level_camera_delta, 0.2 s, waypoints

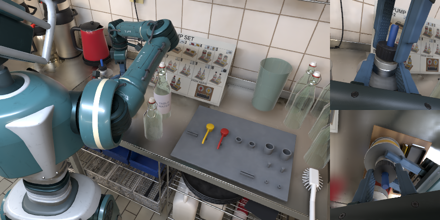R -192 640 955, 0 100 0, 5 0 -100, 37. L -192 672 955, 65 0 76, 76 0 -65, 37. Base. Camera 819, 0 68 73, 100 0 0

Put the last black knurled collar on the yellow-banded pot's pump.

R500500501501534500510 L500500500500500500463
